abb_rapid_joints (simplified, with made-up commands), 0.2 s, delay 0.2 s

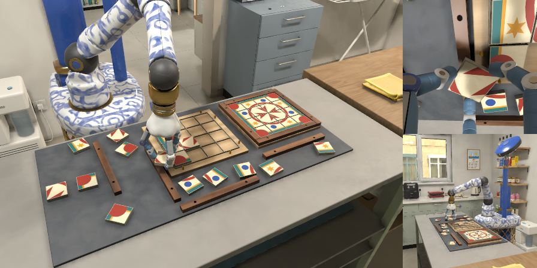R joints -60 45 -65 98 41 65 -73, 518 111 69, 1 -7 -100, 56 83 -5, 51, tips 0 -28 146, 32 18 147, -32 18 147. Torso joints 520. Base. Camera 1181 -119 680, -70 37 -61, 46 89 1
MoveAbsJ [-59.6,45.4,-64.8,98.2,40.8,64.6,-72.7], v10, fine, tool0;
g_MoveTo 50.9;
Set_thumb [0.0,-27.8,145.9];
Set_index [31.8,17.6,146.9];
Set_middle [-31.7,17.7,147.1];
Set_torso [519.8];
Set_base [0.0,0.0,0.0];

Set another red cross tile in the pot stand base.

MoveAbsJ [-81.7,49.6,-76.6,106.7,44.5,67.5,-32.2], v500, fine, tool0;
g_MoveTo 36.1;
Set_thumb [0.0,-26.1,146.0];
Set_index [23.8,16.6,144.9];
Set_middle [-23.7,16.7,145.1];
Set_base [-0.1,0.0,0.0];
